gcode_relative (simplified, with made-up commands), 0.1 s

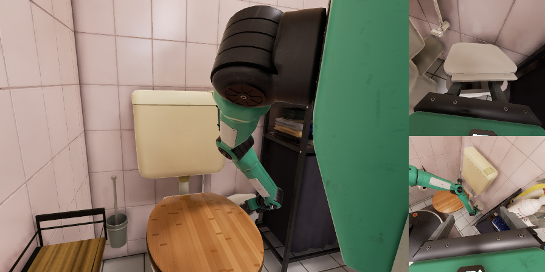R 478 18 1147, 17 73 -67, 91 15 40, 110. L 699 380 340, 44 63 -64, 81 -58 0, 56. Camera -259 164 932, 87 43 -24, 45 -89 4

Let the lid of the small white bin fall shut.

T2 G91 G1 X-3.4 Y-6.3 Z-6.1 A-0.9 B0.4 C0.0 S56.5
